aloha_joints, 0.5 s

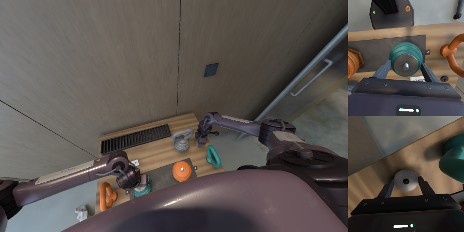R joints 35 48 -69 72 -56 -25 30, 421 -320 14, 0 0 -100, -94 35 0, 66. L joints 52 40 -99 116 -71 -41 151, 260 122 114, 0 2 -100, 18 98 2, 82. Torso joints 925. Base. Camera 126 -24 822, 57 -19 -80, -31 -95 0
[0.899, 0.699, -1.720, 2.018, -1.246, -0.721, 2.635, 0.75, 0.613, 0.839, -1.211, 1.263, -0.969, -0.428, 0.531, 0.60, 0.925, 0.000, 0.000, 0.000]

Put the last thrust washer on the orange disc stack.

[0.931, 0.718, -1.692, 2.091, -1.334, -0.694, 2.717, 0.55, 0.640, 0.938, -1.161, 1.411, -1.084, -0.430, 0.611, 0.51, 0.925, 0.000, 0.000, 0.000]
